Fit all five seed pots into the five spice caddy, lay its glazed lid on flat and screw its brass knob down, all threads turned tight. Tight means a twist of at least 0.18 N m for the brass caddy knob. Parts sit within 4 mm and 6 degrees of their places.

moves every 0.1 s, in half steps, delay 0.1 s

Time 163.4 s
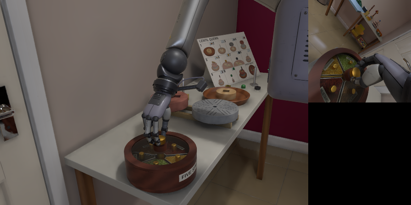C521 R496578392501600500429501430023t509520604i520555606m505556605r492534550e544481450

R501496503500634500500t505509498e515626568
R499496502499642504500e478592510
R497496501501642504500
R498496499501642504500t501506499i499495499r500501499
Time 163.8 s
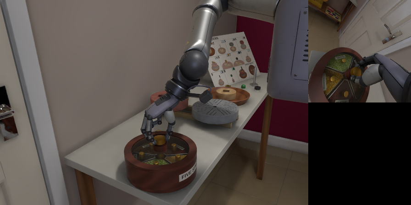C521 R497578393502600500400502490023t513522604i520557606m505558605r492535550e546496457

R498496499501640503500
R498496499501640503500e436558426
R500496500502640501500t500505499i499497499m500498499
R503496499502638501500t502506499r500500501
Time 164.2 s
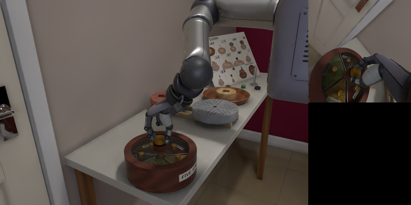C521 R496578393500600499432501574024t510520604i520556606m505557605r492536549e532508444

R503498499502630501500t505507499
R503498499502602501500
R503498499502570501500m500497499
R503498499502536501500t503507499
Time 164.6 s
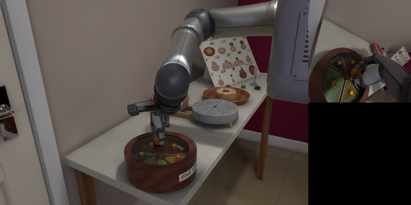C521 R496578393500600499486501599024t512521605i520556605m505558605r492536550e528514436

R502496501502516501500t502507499
Ri500496499m500496499
Rt502508498r500500499
R503498499
Rt502507498i499496499
